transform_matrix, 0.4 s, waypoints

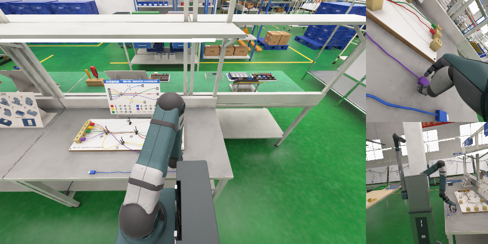R -46 -377 841, -3 1 -100, -26 -97 0, 19, tips 15 23 124, 16 70 125, 6 44 75. Base. Head -92 46. Camera -62 92 1709, -2 -70 -72, -100 3 0
matrix: 0.966 -0.257 -0.035 -0.046 -0.257 -0.966 0.012 -0.377 -0.037 -0.003 -0.999 0.841; gripper: 0.019; thumb: 0.015 0.023 0.124; index: 0.016 0.070 0.125; middle: 0.006 0.044 0.075
base: 0.000 0.000 0.000
head: -1.600 0.798

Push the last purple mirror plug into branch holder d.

matrix: 0.966 -0.255 -0.034 -0.047 -0.255 -0.967 0.009 -0.377 -0.035 0.000 -0.999 0.836; thumb: 0.016 0.023 0.124; index: 0.015 0.070 0.125
head: -1.598 0.798
